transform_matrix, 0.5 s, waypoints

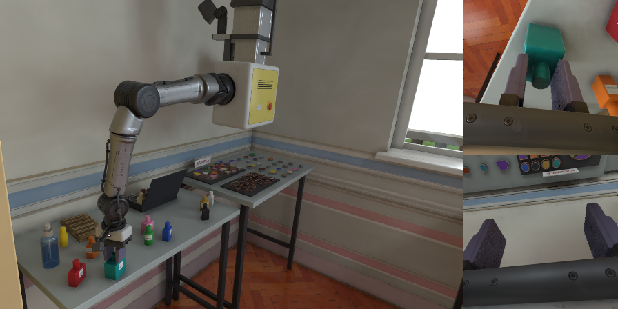R 281 -300 1420, 0 0 -100, 0 100 0, 94. L 54 694 902, 0 0 -100, 95 31 0, 30. Base. Camera -643 1210 1476, 48 -84 -26, -85 -52 7
right matrix: -1.000 0.001 -0.001 0.281 0.001 1.000 0.000 -0.300 0.001 0.000 -1.000 1.420; gripper: 0.094
left matrix: -0.309 0.951 -0.003 0.054 0.951 0.309 0.003 0.694 0.003 -0.002 -1.000 0.902; gripper: 0.030
base: 0.000 0.000 0.000

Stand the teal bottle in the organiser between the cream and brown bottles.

right matrix: -1.000 0.002 0.000 0.281 0.002 1.000 -0.001 -0.300 0.000 -0.001 -1.000 1.419
left matrix: -0.310 0.951 -0.002 0.054 0.951 0.310 0.002 0.694 0.002 -0.002 -1.000 0.902; gripper: 0.000
